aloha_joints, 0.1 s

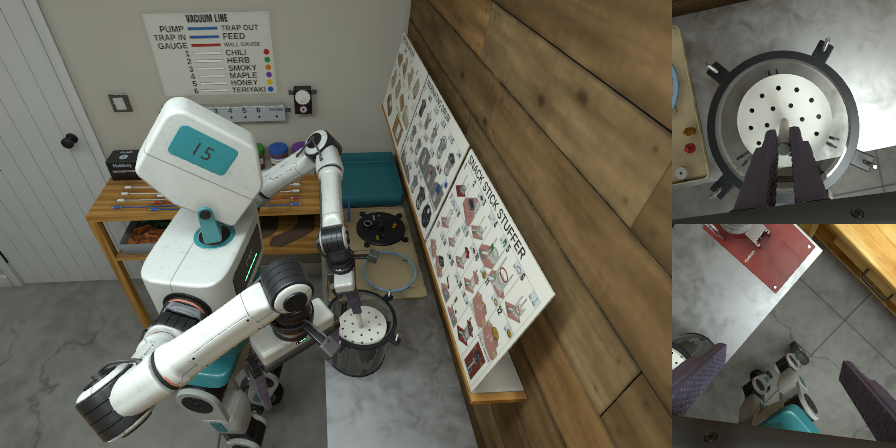R joints 162 51 -126 88 -49 115 -101, 356 -338 1296, 0 0 -100, -72 -70 0, 128. L joints 127 11 -110 102 -69 73 -89, 427 7 1077, 23 2 -97, 13 -99 1, 14. Torso joints 395. Base. Camera 481 -702 1997, -11 75 -66, 99 15 -1
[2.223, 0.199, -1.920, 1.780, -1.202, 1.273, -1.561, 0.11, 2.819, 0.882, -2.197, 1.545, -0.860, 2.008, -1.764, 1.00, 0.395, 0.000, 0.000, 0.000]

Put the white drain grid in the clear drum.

[2.164, 0.186, -1.973, 1.800, -1.253, 1.211, -1.532, 0.00, 2.819, 0.879, -2.197, 1.541, -0.859, 2.010, -1.766, 1.00, 0.394, 0.000, 0.000, 0.000]
